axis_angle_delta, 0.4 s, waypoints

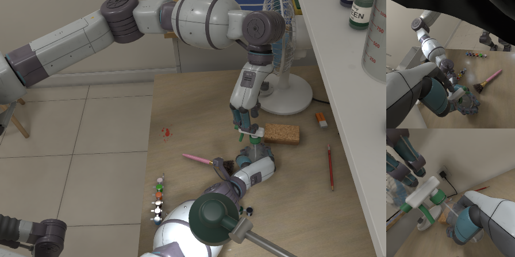R 878 185 60, -3 93 -37, 100 4 0, 4, tips 19 42 150, 31 68 151, 6 65 152. L 866 158 225, 21 4 -98, 50 86 14, 22, tips 26 -35 153, 30 -80 155, 6 -75 153. Camera 771 -617 1062, -6 67 -74, 100 0 -7

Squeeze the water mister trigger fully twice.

right position: 0.0 0.1 -0.1; rotation: 0.74 0.11 0.67 0.1; gripper: 0.0; thumb: 0.5 2.4 -0.8; index: -0.1 -1.3 -0.4; middle: 0.0 -0.5 -0.2
left position: 1.3 0.9 0.0; rotation: -0.32 0.17 0.93 25.3; gripper: 5.5; thumb: -0.5 1.7 0.0; index: 0.0 -1.7 0.0; middle: 0.0 -2.2 0.1
